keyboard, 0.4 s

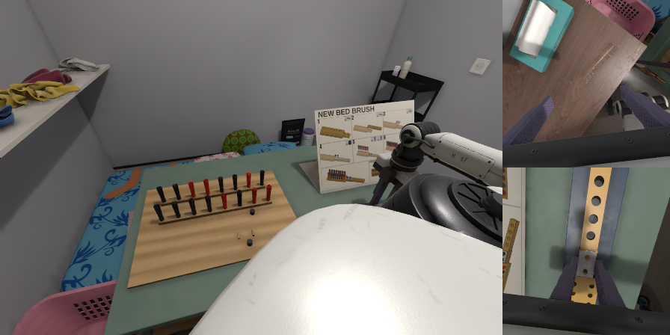R 408 508 446, 0 100 0, 24 0 -97, 31. L -566 270 -161, 0 100 0, 57 0 82, 128. Base. Head -55 38. Camera 1314, 0 62 79, 100 0 0

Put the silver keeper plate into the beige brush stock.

R> f1 z15
